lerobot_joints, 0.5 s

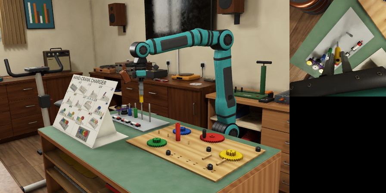R joints 10 0 97 0 82 20, 655 -102 161, 1 0 -100, 50 87 0, 18. Camera 1467 1043 446, -58 -79 -22, -80 60 -4
{"j1.pos": 9.7, "j2.pos": 0.4, "j3.pos": 97.2, "j4.pos": 0.0, "j5.pos": 81.9, "j6.pos": 20.4, "grip.pos": 17}

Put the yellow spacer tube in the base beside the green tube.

{"j1.pos": 9.7, "j2.pos": 0.4, "j3.pos": 98.3, "j4.pos": 0.0, "j5.pos": 80.7, "j6.pos": 20.4, "grip.pos": 0}
